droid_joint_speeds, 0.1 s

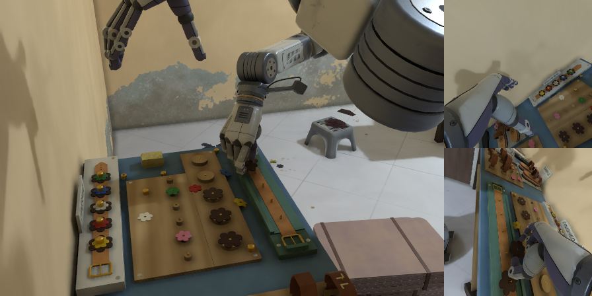R joints 26 56 -45 117 66 -56 -15, 440 -177 28, 0 0 -100, 50 87 0, 25, tips 16 19 107, 16 74 108, 7 45 63, -10 43 56, -22 42 51. L joints 94 19 -69 89 59 -97 63, 611 28 355, 0 0 -100, -100 0 0, 96, tips 15 12 123, 21 -106 124, 4 -106 125, -13 -107 122, -28 -104 102. Torso joints 705. Base. Camera 608 659 546, -12 -87 -48, -99 14 -1

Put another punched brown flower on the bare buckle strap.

[-0.06, 0.04, 0.00, 0.06, -0.03, 0.03, 0.03, 0.90, 0.000, 0.000, 0.000, 0.000, 0.000, 0.000, 0.000, 0.000, 0.000, 0.000, 0.000, 0.000, 0.000, 0.000, 0.000, 0.00, 0.00, 0.00, 0.00, 0.00, 0.00, 0.00, 0.00, 0.000, 0.000, 0.000, 0.000, 0.000, 0.000, 0.000, 0.000, 0.000, 0.000, 0.000, 0.000, 0.000, 0.000, 0.000, 0.000, 0.000, 0.000, 0.00]
